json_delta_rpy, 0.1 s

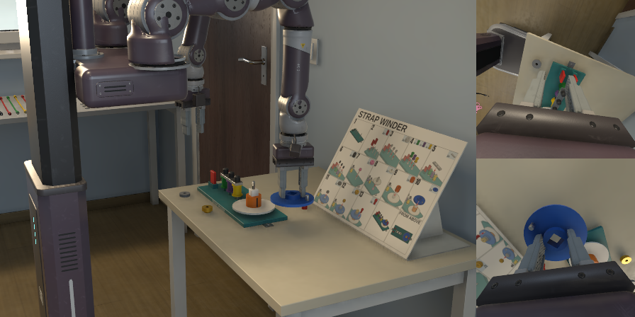R 405 -163 93, 0 -1 -100, -96 27 0, 41. L 300 256 172, 0 0 -100, 98 19 0, 37. Base. Camera -356 -1497 629, 40 87 -28, 91 -42 0

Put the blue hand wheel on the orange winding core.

{"right": {"position": {"x": -6.4, "y": 22.3, "z": 8.7}, "rotation": {"roll": 0.1, "pitch": -0.1, "yaw": -5.0}, "grip": 0.33}, "left": {"position": {"x": 0.1, "y": -0.4, "z": 0.1}}}
